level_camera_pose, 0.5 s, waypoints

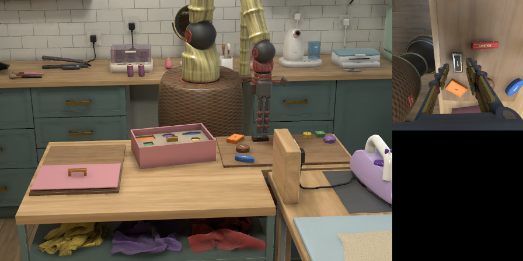R 236 758 2158, -1 100 0, 13 0 -99, 43. Camera 829, 0 34 94, 100 1 0
R559689789499600500513500401043

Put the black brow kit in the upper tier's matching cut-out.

R558696789499600500513500401043
